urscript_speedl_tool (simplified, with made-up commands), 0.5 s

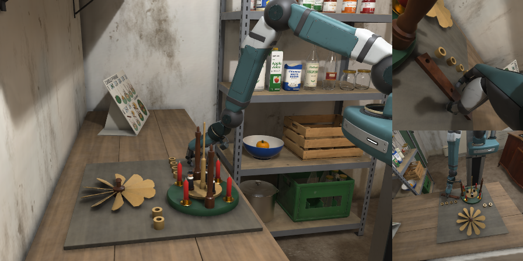R 20 493 1194, 4 97 26, -97 -3 26, 27, tips 15 17 124, 15 76 125, 6 43 74. Camera 521, 1 29 96, 100 -2 0

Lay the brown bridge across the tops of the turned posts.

speedl(in_tool([-0.001, -0.001, 0.000, 0.00, 0.00, 0.00]), a=5)
rq_move(211)
set_thumb([-0.001, 0.012, 0.000])
set_index([-0.001, -0.018, 0.000])
set_middle([0.000, 0.000, 0.000])
